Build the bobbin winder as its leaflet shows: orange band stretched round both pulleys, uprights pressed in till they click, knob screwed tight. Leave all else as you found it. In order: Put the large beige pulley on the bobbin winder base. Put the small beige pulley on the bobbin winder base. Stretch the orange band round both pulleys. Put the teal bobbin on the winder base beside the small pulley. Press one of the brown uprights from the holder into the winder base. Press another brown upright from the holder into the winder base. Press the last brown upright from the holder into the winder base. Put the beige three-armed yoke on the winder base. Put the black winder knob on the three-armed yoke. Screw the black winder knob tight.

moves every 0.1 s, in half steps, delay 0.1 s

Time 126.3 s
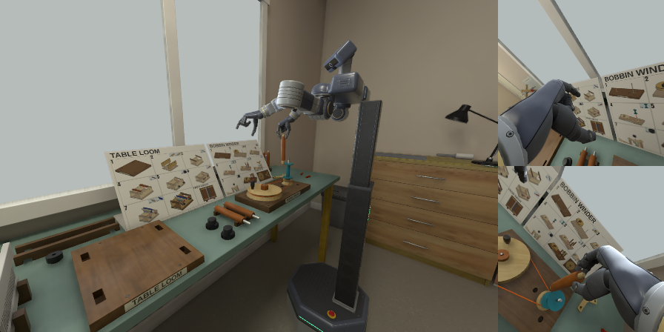C513 R557520555501600501410500544019t515529624i524563625m505562625r490543556l478542551e597461620 L495507521461591513592540495057t515502624i515404625m506456574r490460566l478461560e541471434

R505610490e478558484
R505608502e487556492
R505590502e490552491
R504564499e492538490
R504536499e497520497
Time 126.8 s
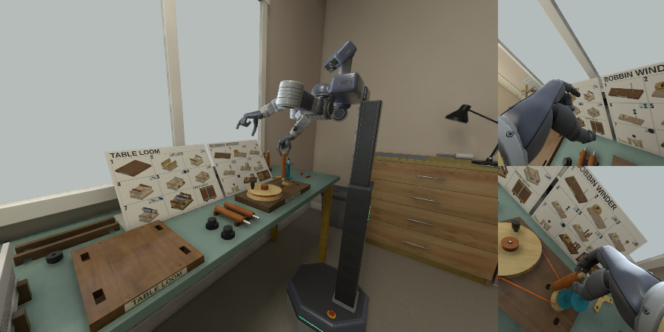C513 R558548551501600500410501544019t515529624i524563625m505562625r490543556l478542551e590476613 L495507522461591513592540495057t515502624i515404625m506456574r490460566l478461560e541472434

Ri498489496
hold
R503498501
hold
R502502499501500502500
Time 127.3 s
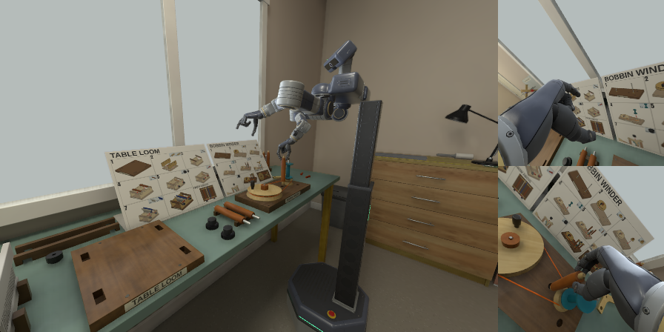C513 R558553550501600500410500544019t515529624i524563625m505562625r490543556l478542551e589478613 L495507521461591513592540495057t515502624i515404625m506456574r490460566l478461560e541471434

R502508495501500504500
R502512493500500506500
R502512495
R504510499
R504508501
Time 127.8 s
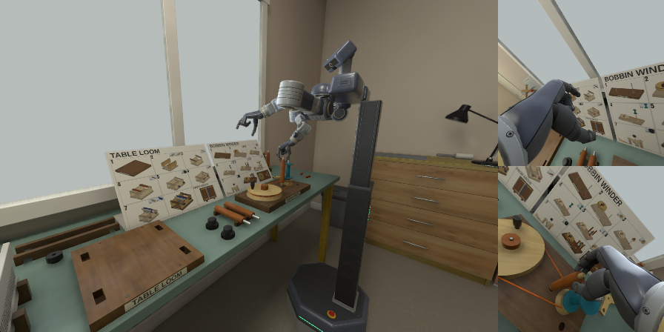C513 R557555549498600500410498544019t515529624i524563625m505562625r490543556l478542551e588481611 L495507521461591513592540495057t515502624i515404625m506456574r490460566l478461560e541471434

R504510501
hold
hold
hold
R503500501
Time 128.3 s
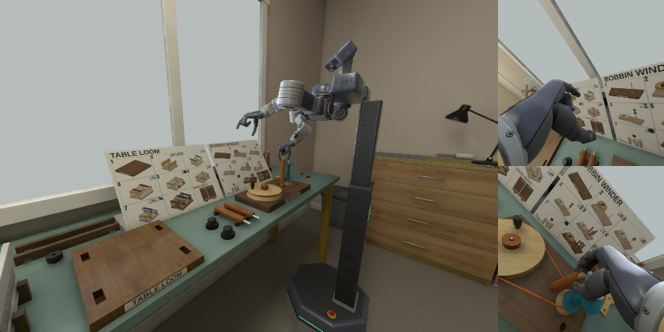C513 R557556549497600500410497544018t515529624i524562625m505562625r490543556l478542551e588481611 L495507521461591513592540495057t515502624i515404625m506456574r490460566l478461560e541471434

R505492502
R505486502
R504482501e500486500
Re499486498
hold
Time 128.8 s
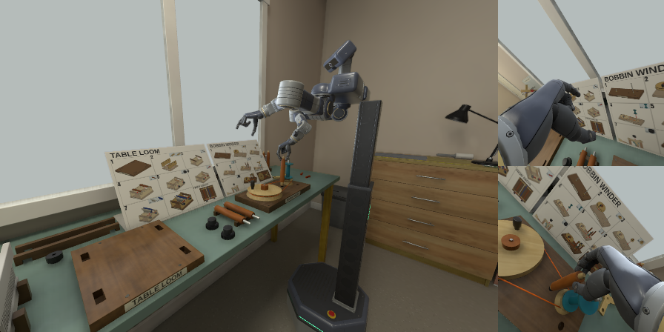C513 R557553549497600500410498544019t515529624i524562625m505562625r490543556l478542551e588479611 L495507521461591513592540495057t515502624i515404625m506456574r490460566l478461560e541471434

hold
hold
R501506502501500497500
R502512499503500497500
R504512499
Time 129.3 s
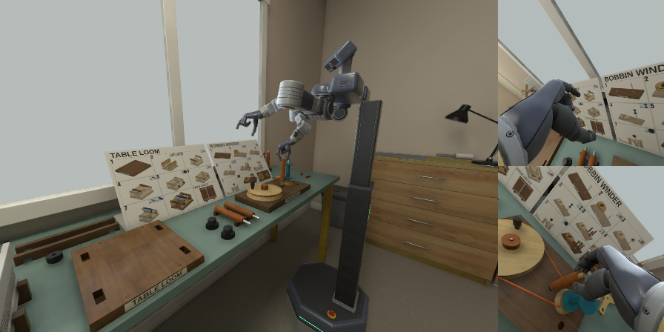C513 R557554549499600501410498544019t515529624i524562625m505562625r490543556l478542551e588479611 L495507521461591513592540495057t515502624i515404625m506456574r490460566l478461560e541471434

R504510501
R504508501t503519495m501492497
R503506501
R503504501500500500500
hold
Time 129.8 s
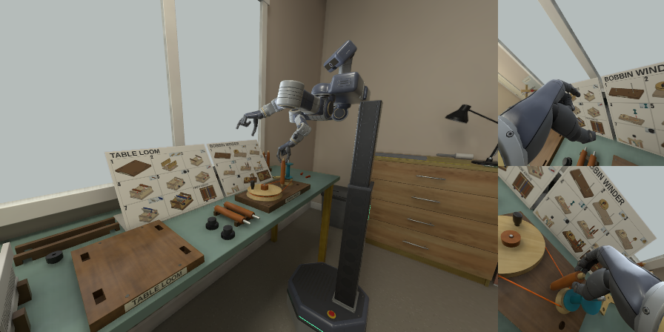C513 R557556549499600502410498544019t515529624i524562625m506562625r490543556l478542551e588481610 L495507521461591513592540495057t515502624i515404625m506456574r490460566l478461560e541471434

hold
hold
R502510499t504528489i497485494m499487494
R503520501t504533486i497482493m499485493
R504522501t505534485i496481493m499484493
R504520501
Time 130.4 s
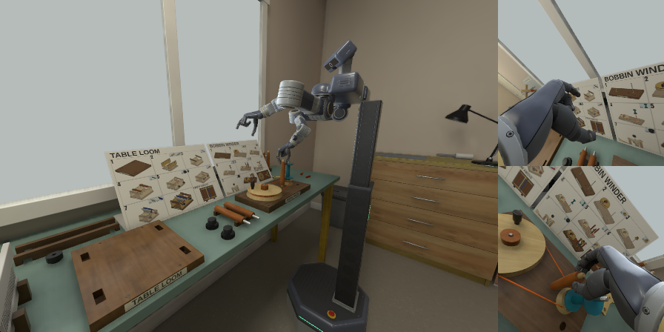C513 R557558549499600502410499544018t515529624i524562625m506562625r490543556l478542551e588483610 L495507521461591513592540495057t515502624i515404625m506456574r490460566l478461560e541471434

R503518501m499483492
R504518501e498506494
R504524501e498510494
R504530501t504534485i499482493e498514494
R505530502
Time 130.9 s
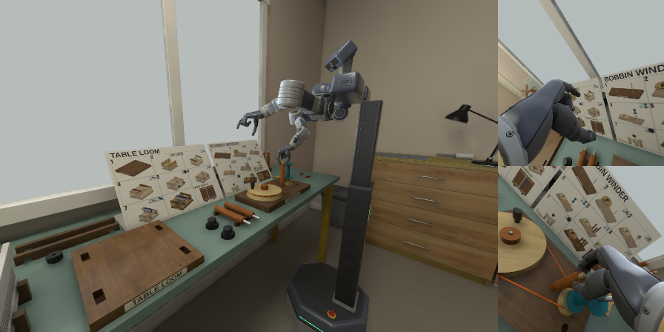C513 R557562549498600502410497544018t515530624i522563625m505562625r490543556l478542551e587484609 L495506521461591513591540495057t515502624i515404625m506456574r490460566l478461560e541471434

hold
hold
hold
R504518501
R504508501
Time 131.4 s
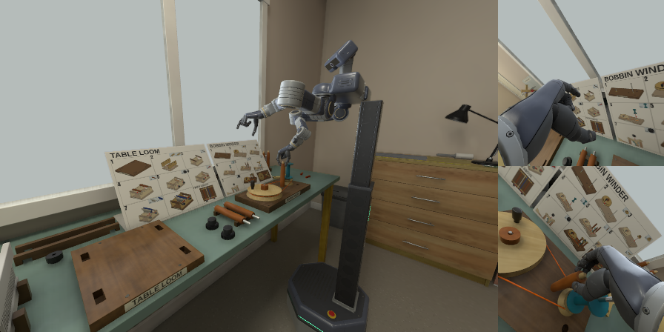C513 R557562549498600502410497544018t516529624i524562625m505561624r490543556l478542551e587484609 L495507521461591513591540495057t515502624i515404625m506456574r490460566l478461560e541472434

R503498501
R501492502
R503492501
R503492501
hold
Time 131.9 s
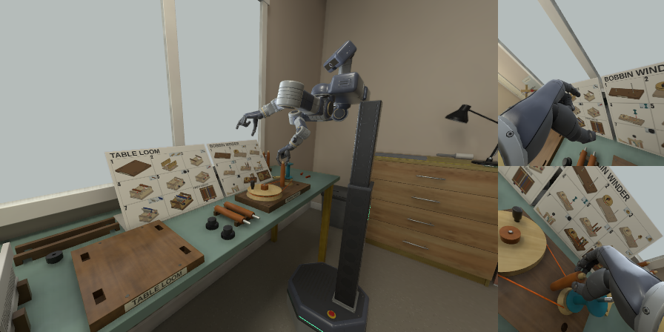C513 R557562549500600502410499544018t516529624i524562625m505561625r490543556l478542551e588484610 L494507521461591513592540495057t515502624i515404625m506456574r490460566l478461560e541472434

hold
R502498499t502527490i498487496m500488495
R500500500t500509498i499496499m500496499
R503502501t500499500i500501500m500501500
Rt500498500i500502500m500503500
Rt500498500i500504500m500504500
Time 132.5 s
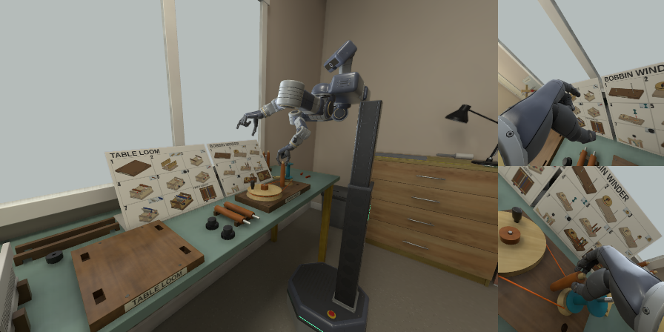C513 R557562549499600502410498544020t516527625i524562625m505561625r490543556l478542551e588484610 L495506521461591513591540495057t515502624i515404625m506456574r490460566l478461560e541471434

Rt500497500i500504500m500504500
R503500501t500496500i500506500m500507500r500498504l500499504
Rt499497499m501506500l500499503
Rt499499500r500498507l501498506
R504496499i499502500r500499504l500500503
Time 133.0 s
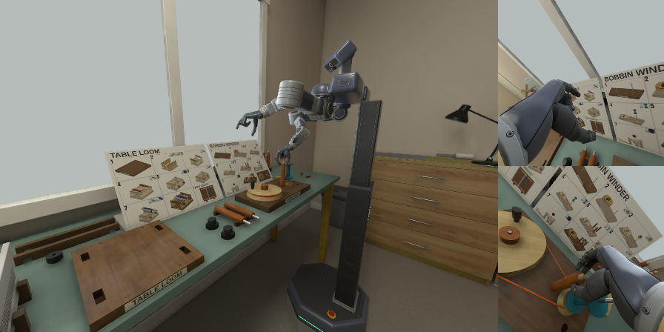C513 R557562549499600502410499544031t516522624i524568625m505568625r490542558l478541553e588484610 L495507521461591513592540495057t515502624i515404625m506456574r490460566l478461560e541471434

R504480499t500501500r500500504l500500503e499482503
R504460501t500501500r500500502l500500502e501472504
R501446515r500500502e510466522
R497442533t500498500i500502500m500503500r500500502e523462536
R491454567l501500501e543462563
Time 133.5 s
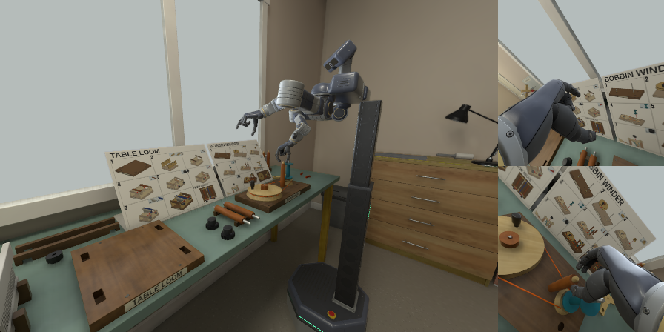C513 R557556550499600502410499544034t515522624i523571625m506571625r490541564l478540558e589479612 L495506521461591513592540495057t515502624i515404625m506456574r490460566l478461560e541471434

R485464598m500502500r500499501e564462582
R480474615e577464583
R481484617l500499501e586474578
R482486614499500498500e586478565
R482488612e582478552
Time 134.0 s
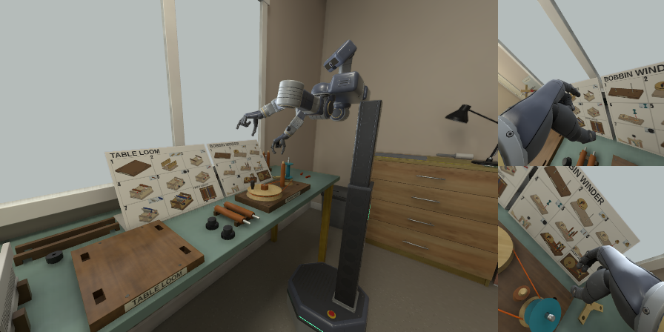C513 R552546573499600502410499544038t515521624i523573625m506574625r490540566l479540559e607469632 L495507522461591513592540495057t515502624i515404625m506456574r490460566l478461560e541471434

R480492613e579482545
R480496615e571492535
R479496617e565494528
R479498617e554498522
R480500615e544504517
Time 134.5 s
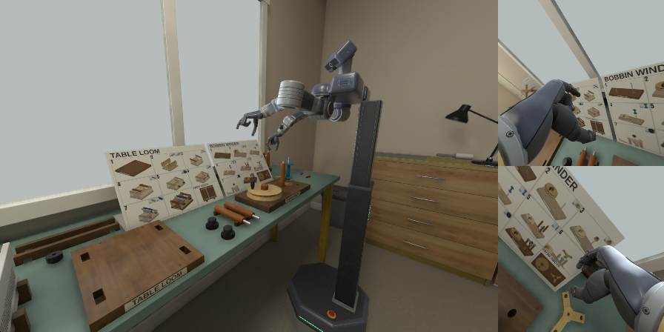C513 R545543608500600501410500544038t515521624i523573625m506574625r490540566l478539560e627465643 L495507521461591513592540495057t515502624i515404625m506456574r490460566l478461560e541472434

R480502615498500501500e531506510
R480504615e522510507
R480506615e513518506
R482510612e504526505
R482514612
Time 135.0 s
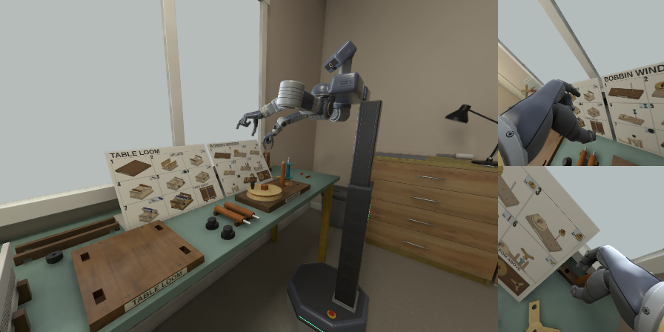C513 R539545641500600500410500544038t515521624i523573625m506574625r490540566l478539560e636468646 L495507521461591513592540495057t515502624i515404625m506456574r490460566l478461560e541472434

R482518606
R483520597502498499500
R489518573
R493514547
R497508522
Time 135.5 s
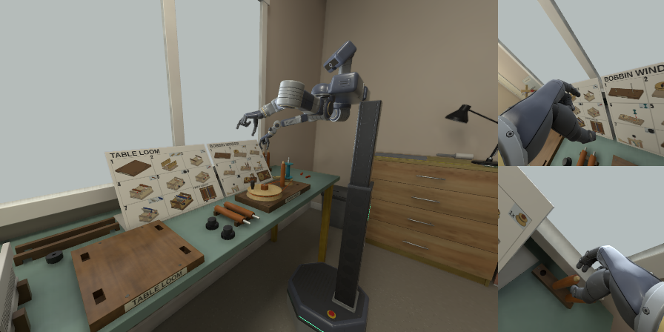C513 R534549667501600500410501544038t515521624i523573625m506574625r490540566l478539560e633479646 L495507522461591513592540495057t515502624i515404625m506456574r490460566l478461560e541471434

hold
R504498499
hold
hold
R502512499499500503500e491504499
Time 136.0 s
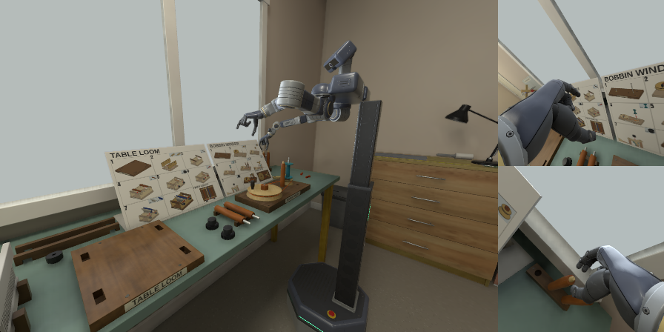C513 R533551672501600501410500543038t515521624i523573625m506574625r490540566l478539560e632481646 L495507521461591513592540495057t515502624i515404625m506456574r490460566l478461560e541471434

R501530502
R501536502
R502534499
R504526499
R503522497t500503500i500498500m500497500
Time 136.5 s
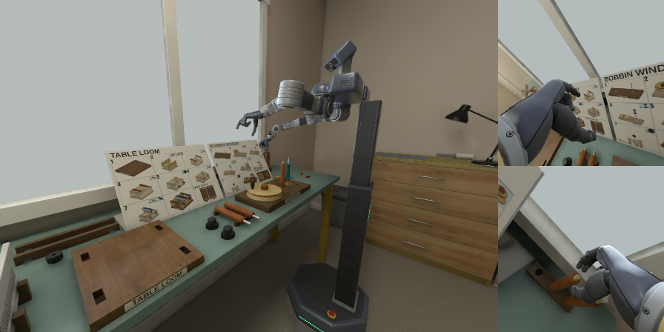C513 R532557672500600500410500543038t515521624i523573625m506574625r490540566l478539560e630485645 L495507521461591513592540495057t515502624i515404625m506456574r490460566l478461560e541471434

R504512499t500505500i500496500m500495500
R504506499
Rt500504500i500496500m500495500
Rt500504500i500496500m500495500
Ri500496500m500495500
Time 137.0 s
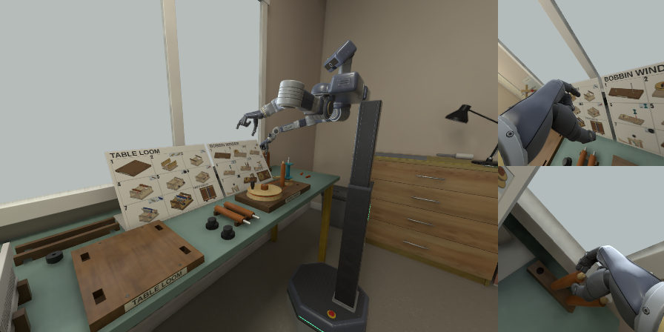C513 R533562672500600500410500543028t515525624i523569625m506568625r490540566l478539560e630487645 L495507521461591513592540495057t515502624i515404625m506456574r490460566l478461560e541471434

Rt500504500i500496500m500495500
Rt500499500i500496500m500495500
Ri500498500m501500500
Rt500508498i500498499m500498498l501500499
Rt501517495i499496498m500495497r500500497l501500497
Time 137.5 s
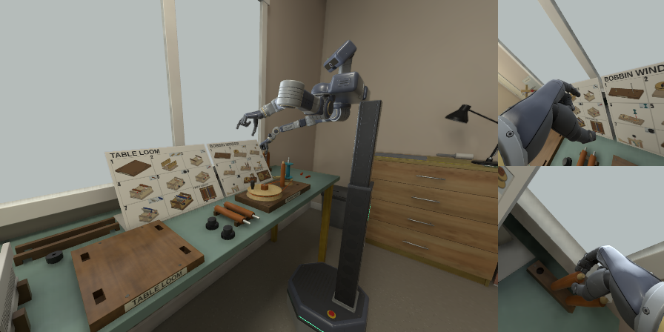C513 R533562672500600500410500543023t515526625i524564625m506563626r490540566l478539560e630487645 L495507521461591513592540495057t515502624i515404625m506456574r490460566l478461560e541471434

Rt502522493i499493497m499491496
Rt502519494i499492497r500500497l501500497
Ri499491498r500500497l501501497
hold
Rr500500497l500500498
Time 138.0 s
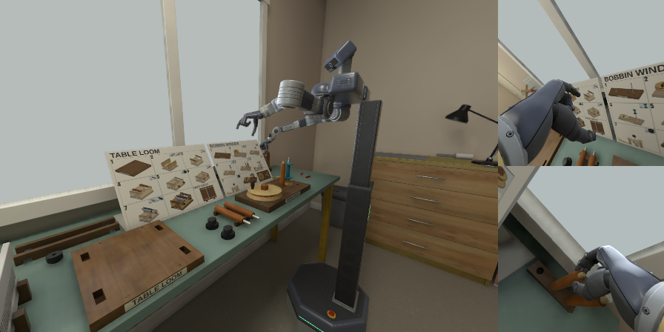C513 R533562672500600500410500543019t516530624i524564625m506563625r490540563l479539556e630487645 L495507521461591513592540495057t515502624i515404625m506456574r490460566l478461560e541471434

Rr500500497l500500498
hold
R503498497
Rr500501498l500501499
hold
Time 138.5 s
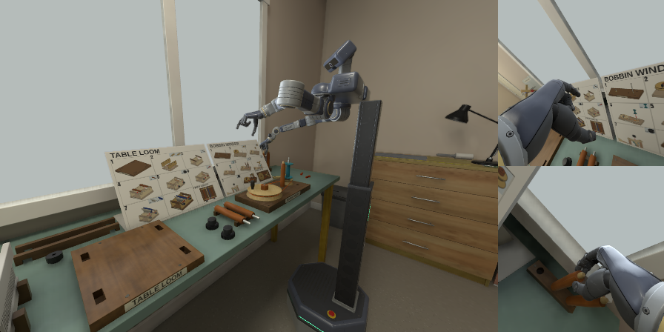C513 R532562672500600500410500543019t516530624i524564625m506563625r490539559l479540553e630487645 L495507521461591513592540495057t515502624i515404625m506456574r490460566l478461560e541471434

hold
R502482499r499501499l500501499
R502468499
R504462499
R505460496r500502499l500501499e505476502
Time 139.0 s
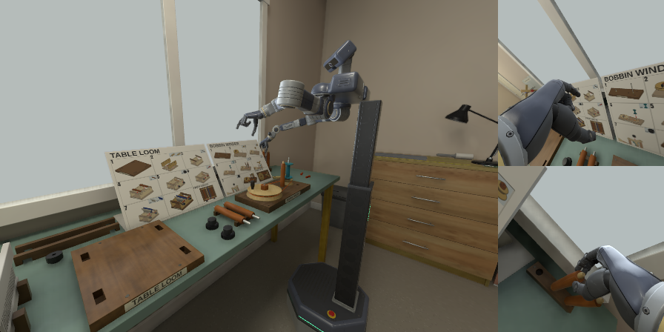C513 R532559672500600500410500543019t516530624i524564625m506563625r490541557l478541551e631486645 L495507521461591513592540495057t515502624i515404625m506456574r490460566l478461560e541471434

R507456489500498500500e508474504
R510454475500492500500e515472506
R517448452500486500500e523466507
R526446430500480500500e534460507
R533450410500478500500e538462506
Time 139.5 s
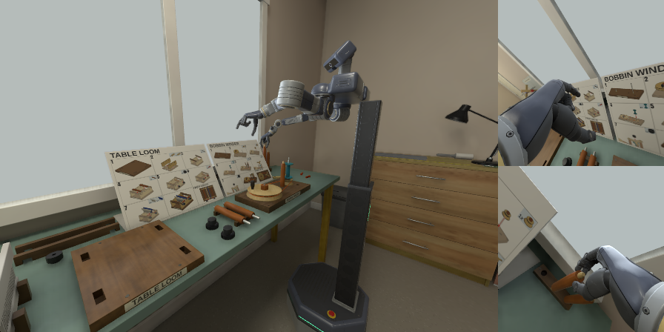C513 R534546666499600500408499538019t516530624i524564625m506563625r490543556l478542551e636477647 L495506521461591513592540495057t515502624i515404625m506456574r490460566l478461560e541471434

R535458399498476501500e533468503
R536468395497476499500e528472501
R537478394499476498500e525474500
R537486392500476500500e516480499
R537492392498476501500e512484498
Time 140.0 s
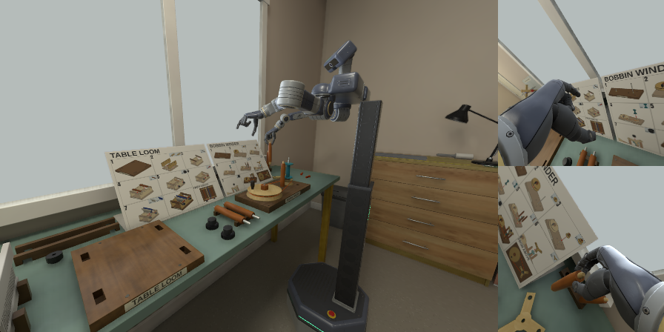C513 R545536636500600501401500514019t516530624i524564625m506563625r490543556l478542551e645467648 L495506521461591513592540495057t515502624i515404625m506456574r490460566l478461560e541471434

R537498392497476499500e504490499
R539506391499476498500e497492499
R537514392500476500500t501517495i498490497e489500499
R537520394498476501500e480506498
R536528397498476501500
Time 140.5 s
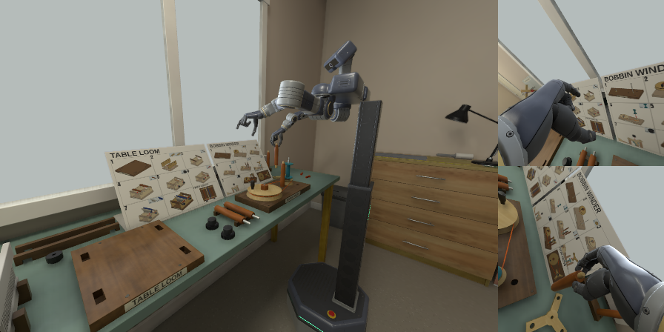C513 R554537606500600500400500491019t515530624i524564625m506563625r490543556l478542551e646464647 L495507521461591513592540495057t515502624i515404625m506456574r490460566l478461560e541472434

R536538401500476500500
R531546411499478498500
R527548425498480501500
R520542449500484500500
R515532469500490500500e480522496
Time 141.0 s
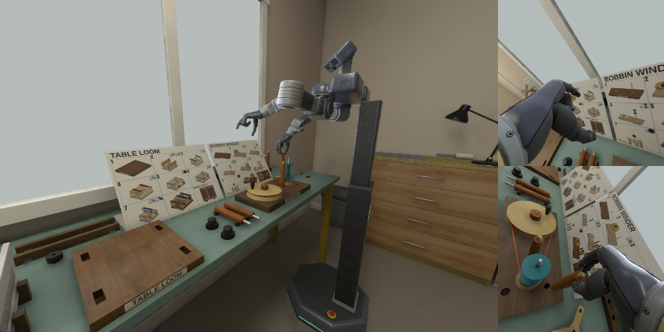C513 R562548583500600500404499472019t515530624i523564625m506563625r490543556l478542551e638473647 L495507521461591513592540495057t515502624i515404625m506456574r490460566l478461560e541471434

R507516485e489510498
R504504494500498500500
hold
hold
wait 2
R503498501
